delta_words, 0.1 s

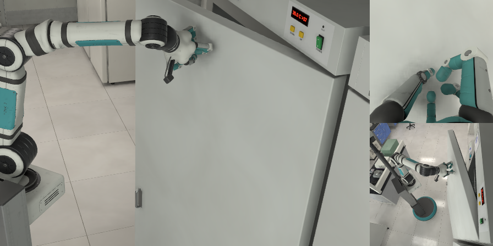R 57 620 1484, 46 54 71, -37 -61 70, 20, tips 0 0 147, 26 -9 108, 16 22 108, -16 22 108, -26 -8 108. Camera 2373, 2 50 87, 100 -5 0

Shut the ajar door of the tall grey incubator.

R right 18 up 2 away 12 tipaway 1 open 1t500500500i500500501m500500501r500500500l500501500
